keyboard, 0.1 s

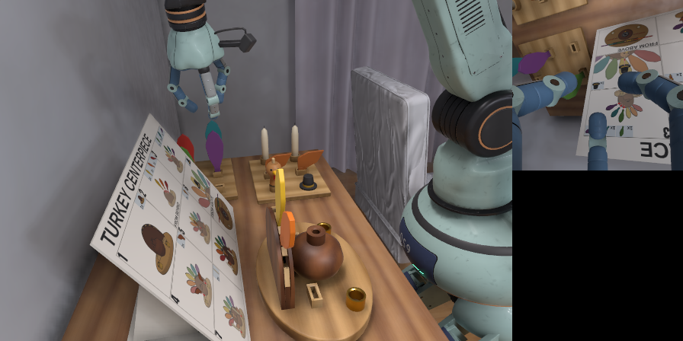R -101 186 619, 5 96 28, -61 24 -75, 42, tips 0 -29 146, 25 15 146, -25 14 146. Base. Camera 481, -3 47 88, 100 6 0

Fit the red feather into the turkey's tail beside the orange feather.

> a10 f7 w21 k1 q3 l1 x1
